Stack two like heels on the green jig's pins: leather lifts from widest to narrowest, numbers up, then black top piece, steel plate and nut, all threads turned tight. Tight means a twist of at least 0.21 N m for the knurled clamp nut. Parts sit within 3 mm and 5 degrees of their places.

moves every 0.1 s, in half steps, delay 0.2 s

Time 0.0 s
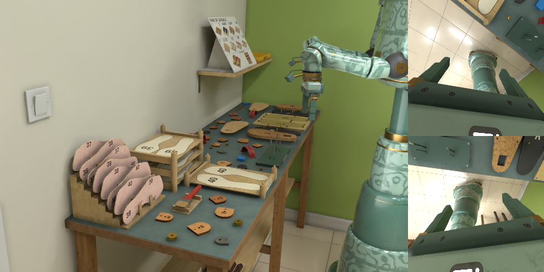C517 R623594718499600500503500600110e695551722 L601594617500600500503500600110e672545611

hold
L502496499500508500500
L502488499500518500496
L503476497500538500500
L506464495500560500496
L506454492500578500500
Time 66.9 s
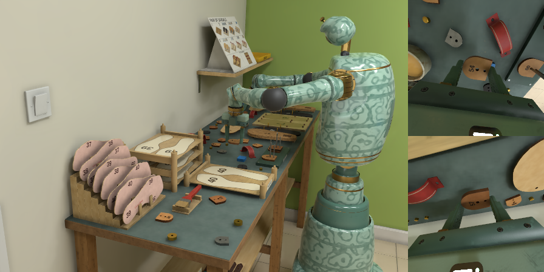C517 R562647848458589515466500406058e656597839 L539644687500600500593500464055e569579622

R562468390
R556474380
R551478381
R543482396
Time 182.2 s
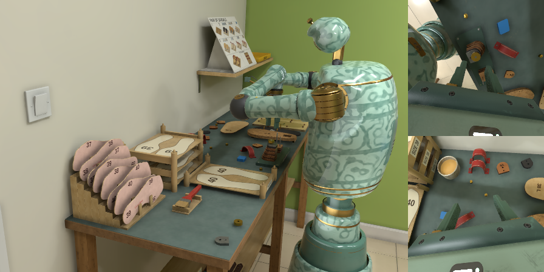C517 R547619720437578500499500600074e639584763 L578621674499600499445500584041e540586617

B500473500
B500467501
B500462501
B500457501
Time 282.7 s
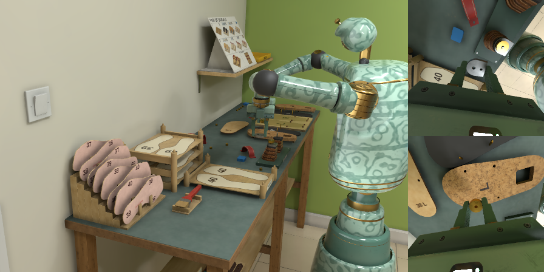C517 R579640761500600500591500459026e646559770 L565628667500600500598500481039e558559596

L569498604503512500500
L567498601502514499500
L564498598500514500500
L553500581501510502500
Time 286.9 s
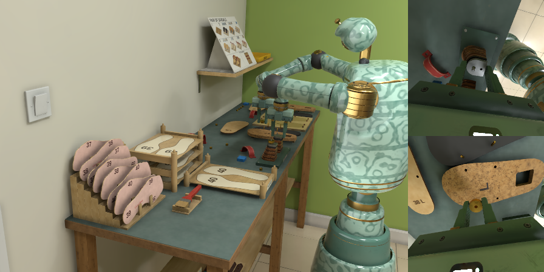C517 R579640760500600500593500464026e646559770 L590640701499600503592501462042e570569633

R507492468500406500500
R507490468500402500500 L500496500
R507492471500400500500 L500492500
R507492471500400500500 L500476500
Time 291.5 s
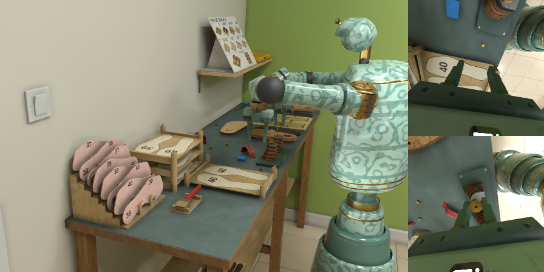C517 R590627705500600500592500460026e633584763 L559628645500600500592500462052e558562573

R494514490 L500500500
R495516488501500502500
R495518491
R499516496
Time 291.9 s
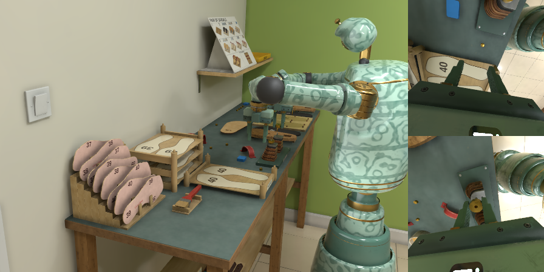C517 R589630704501600500592500460026e632586761 L559628644500600500592500462052e558562573

R500514500
R502512499
R502512499
R502512499
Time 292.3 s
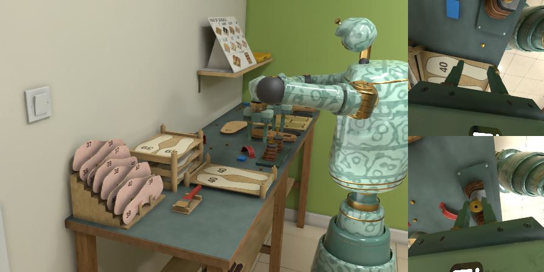C517 R589633702500600501592500460026e631589760 L559628645500600500592500462052e558562573

R500512500
hold
hold
hold
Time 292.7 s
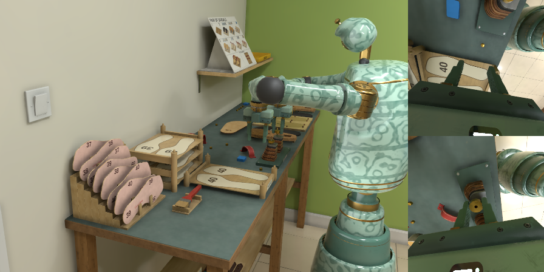C517 R589636702500600501592500460026e631591760 L559628645500600500592500462052e558562573

R502504499
R503508500
R503508500
R500506500500508500500
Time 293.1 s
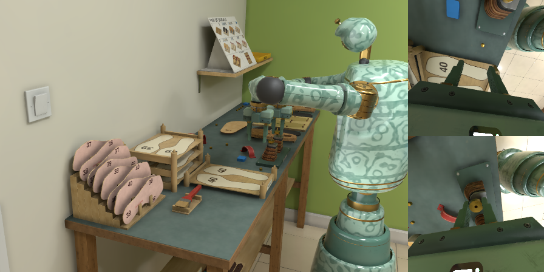C517 R589637702500600501592501460026e632591760 L559628645500600500592500462052e558562573

R502504499500546500500
R502504499502588499500
R500504500502612499500
R500504500500618500500
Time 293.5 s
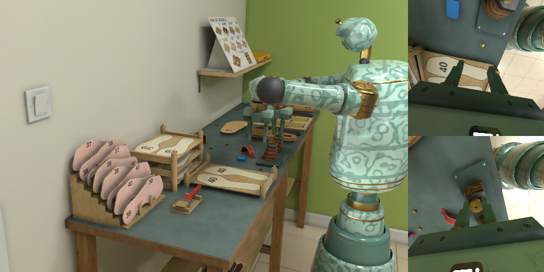C517 R589638702500600501581501442025e632591760 L559628645500600500592500462052e558562573

R500504500501618502500e498478504
R500504500503618500500
R500504500502618499500
R500504500501618502500
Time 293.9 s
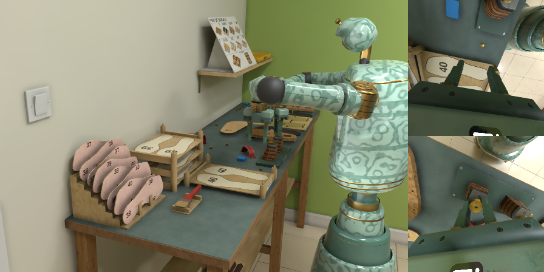C517 R589638702500600501513501401025e631585761 L559628644500600500592500462052e558562573

R498504501501618502500
R500504503502618499500
R500504503502618499500
R500504503503618500500
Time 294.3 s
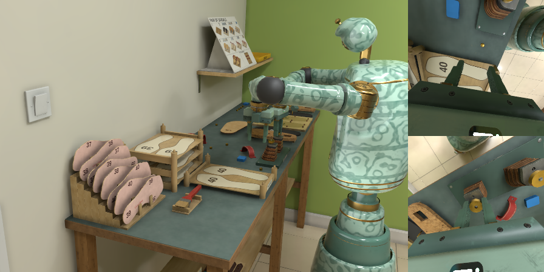C517 R589638702500600501435500424025e630579761 L559628644500600500592500462052e558562573

R500504503503618500500
R501504502502620499500
R501504502502620499500
R501504502502618499500e496478495
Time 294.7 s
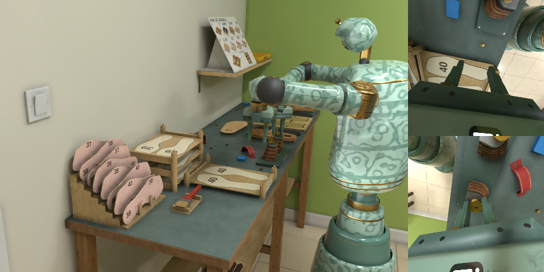C517 R589638702500600501401500487025e629573761 L559628644500600500592500462052e558562573

R501504502502618499500
R503504503502618499500
R503504503502618499500
R503504500502618499500
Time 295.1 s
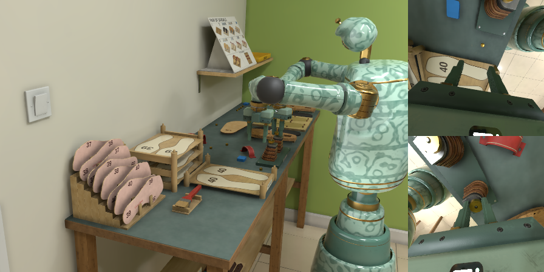C517 R588638702500600501431499572025e629568760 L559628644500600500592500462052e558562573

R503504500502618499500
R503504500502618499500
R503504500502618499500
R503504500502618499500
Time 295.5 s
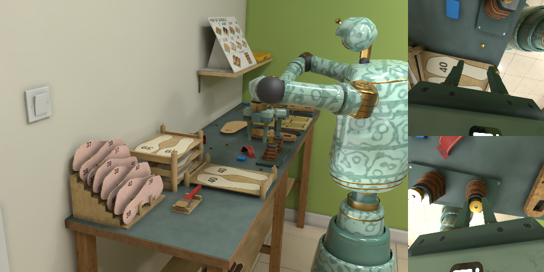C517 R588638702500600501507499600025e628561759 L559628645500600500592500462052e558562573

R503504500502618499500
R503504500502610499500
R503504500502572499500
R502504499502530499500
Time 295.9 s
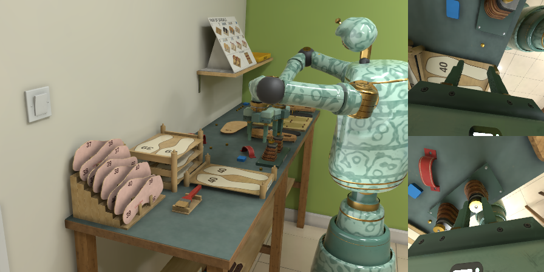C517 R589638702500600501579500562025e627555756 L559628645500600500592500462052e558562573

hold
hold
R502504499502500499511
hold
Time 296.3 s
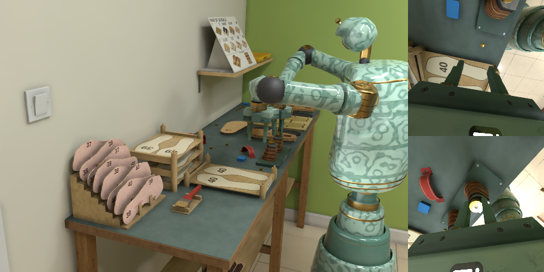C517 R589638703500600501590500543025e627552755 L559628645500600500592500462052e558562573

hold
hold
R503498500500492500500
R503498500500454500500
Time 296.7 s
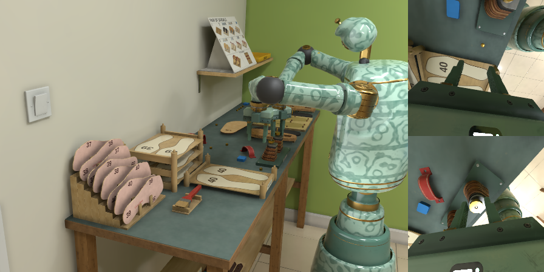C517 R589639702500600501590499543036e626552755 L559628644500600500592500462052e558562573

R502498499500412500500
R500498500500388500500
R500498500497384500500
R500498500499384498500
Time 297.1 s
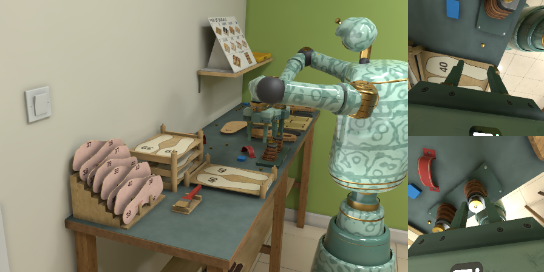C517 R589638702500600502565499576036e627555756 L559628645500600500592500462052e558562573

R500500500500384500500
R502500499500382500500e506538513
R503498500499382498500
R501498502499384498500
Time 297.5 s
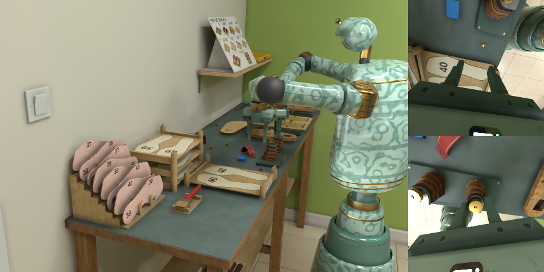C517 R589638702500600501487499599036e628561758 L559628645500600500592500462052e558562573

R500498500500384500500
R502498499500384500500
R502498499500384500500
R500498500500384500500
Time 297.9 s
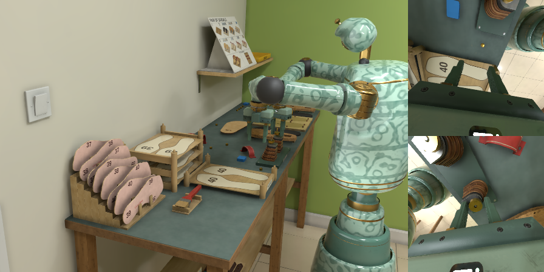C517 R589638702500600501418499557036e629568760 L559628645500600500592500462052e558562573

R500500500500382500500
R502500499499382498500
R502498499499384498500
R501498502500384500500
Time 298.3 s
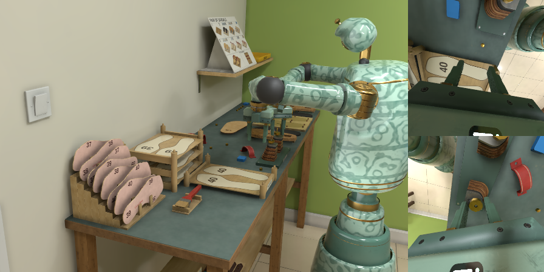C517 R589638702500600501403500477036e629573761 L559628645500600500592500462052e558562573

R501498502498382501500
R500498500497382500500
R502498499499384498500
R502500499500384500500
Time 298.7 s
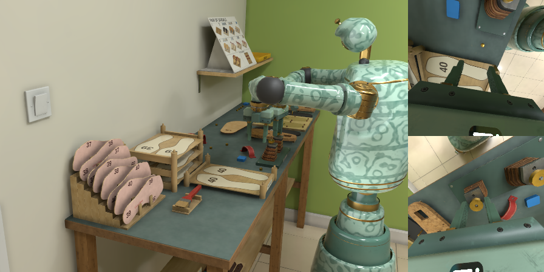C517 R589637702500600501452501412036e630579761 L559628645500600500592500462052e558562573

R502498499500384500500
R500498500500384500500
R500498500499384498500
R500498500497384500500e506538495
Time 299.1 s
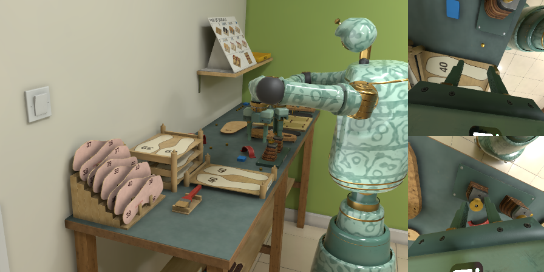C517 R589637702500600501533501406036e631585761 L559628645500600500592500462052e558562573

R502498499497390500500
R502500499500430500500
R502500499501472502500
hold
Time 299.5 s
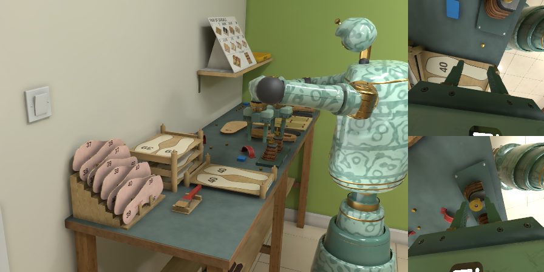C517 R589637702500600501590500457036e632591760 L559628645500600500592500462052e558562573

R501498502500500500464
hold
hold
hold
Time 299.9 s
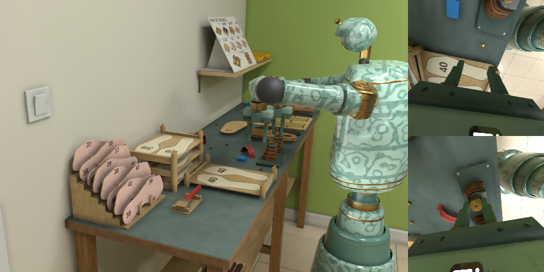C517 R589637702500600501592500462025e632592759 L559628645500600500592500462052e558562573

R500500500500508500500
R500500500500546500500
R500500500500590500500
R500500500500612500500
R500500500501616502500
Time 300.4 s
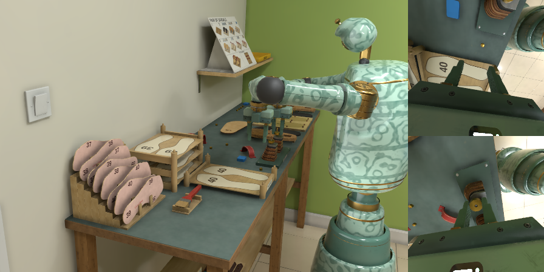C517 R589637702500600501587501451025e631591760 L559628645500600500592500462052e558562573

R500500500503618500500
R500500500503618500500
R500500500503616500500e497474503
R500500500503616500500
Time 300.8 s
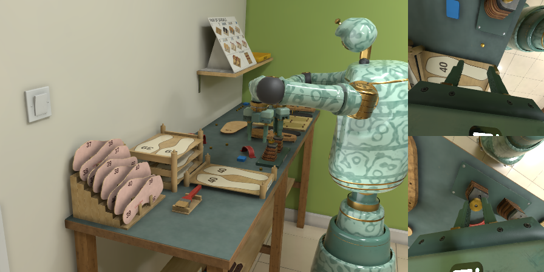C517 R589637702500600501523501403025e631584761 L559628645500600500592500462052e558562573

R501500502503616500500
R501500502503618500500
R501500502503618500500
R501500502503616500500
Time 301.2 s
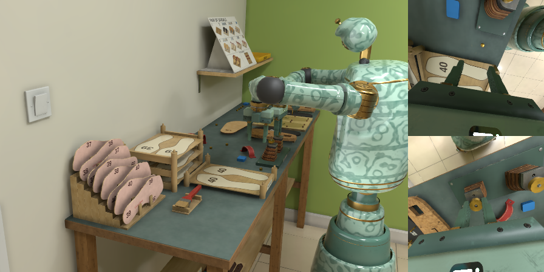C517 R589637702500600500443500418025e630579761 L559628645500600500592500462052e558562573

R501500502502616499500
R501500502502616499500
R501500502502618499500
R501500502502618499500
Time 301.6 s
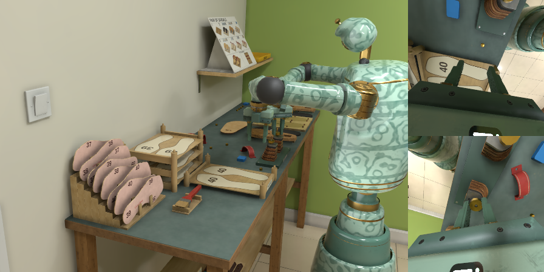C517 R589637702500600500401500487025e630572761 L559628644500600500592500462052e558562573

R501500502502618499500
R501500502502616499500
R501500502502616499500
R503500500502616499500e494472490
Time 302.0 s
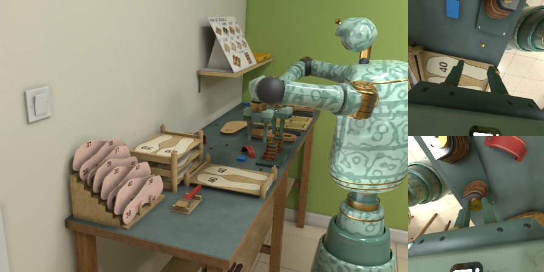C517 R589637702500600500418499557025e629566760 L559628644500600500592500462052e558562573

R503500500502618499500
R503500500502618499500
R503500500502616499500
R503500500502616499500
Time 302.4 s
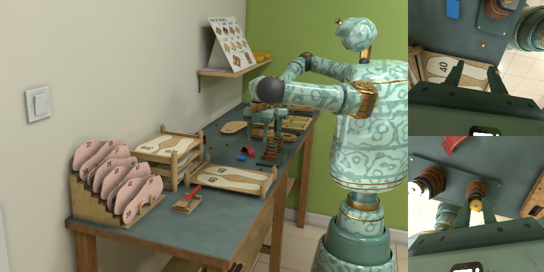C517 R588637702500600500487500599025e628560759 L559628645500600500592500462052e558562573

R503500500502616499500
R503500500502610499500
R502500499502570499500
R502500499502528499500
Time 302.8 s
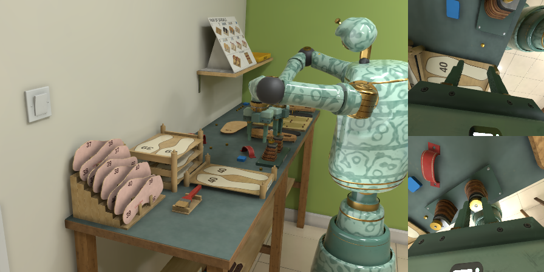C517 R589637702499600500572500569025e627553756 L559628645500600500592500462052e558562573

hold
hold
R502500499502500499511
hold
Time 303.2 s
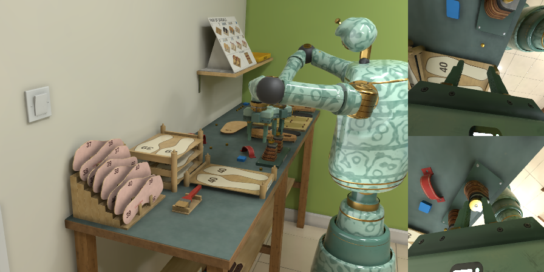C517 R589637702499600501590500543025e627551755 L559628645500600500592500462052e558562573

hold
hold
R501498502500492500500
R500498500500452500500
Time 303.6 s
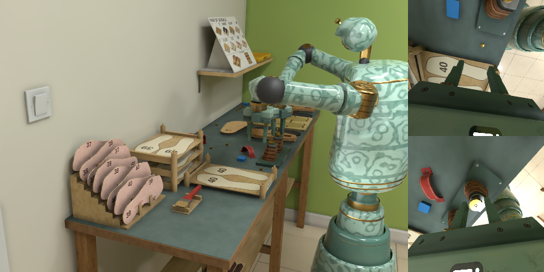C517 R589637702500600501590500543036e627551754 L559628645500600500592500462052e558562573

R502498499499410498500
R502500499499388498500
R501500502499384498500e504538515
R501500502500384500500
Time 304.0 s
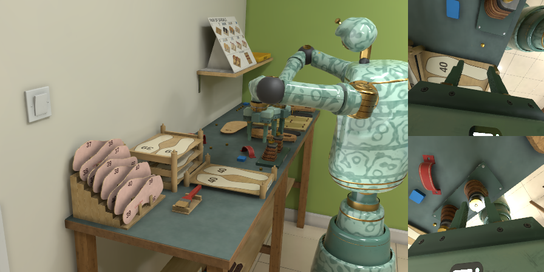C517 R589637702500600501579499562036e627553755 L559628645500600500592500462052e558562573

R500500500498384501500
R502500499500384500500
R502498499500382500500
R502498499499382498500
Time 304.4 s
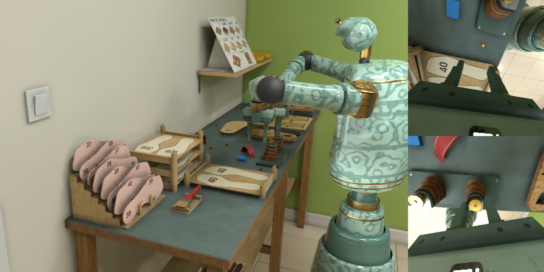C517 R589637702500600501498499600036e628560758 L559628645500600500592500462052e558562573

R500500500499384498500
R500500500500384500500
R500500500500384500500
R502500499500382500500
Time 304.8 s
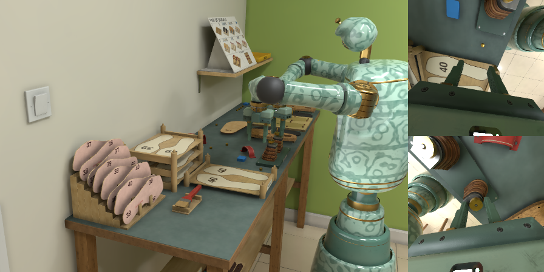C517 R589637702500600501424500565036e629566760 L559628645500600500592500462052e558562573

R503500500499384498500
R503500500499384498500
R500498500498384501500
R500498500498382501500
